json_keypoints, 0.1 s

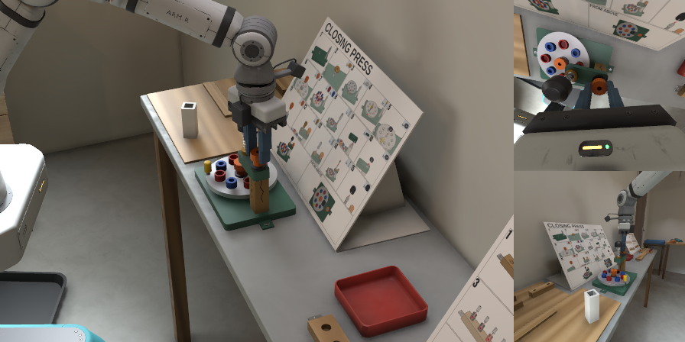R 642 -68 139, 0 0 -100, 63 -78 1, 28. Camera 666 -1383 991, -2 83 -56, 100 1 -2
{"arm": {"points": [641.3, -67.7, 258.7, 626.8, -49.6, 138.5, 656.9, -86.8, 138.8]}}

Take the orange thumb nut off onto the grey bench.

{"arm": {"points": [641.1, -65.8, 258.4, 632.5, -62.2, 138.3, 651.1, -69.7, 138.4]}}
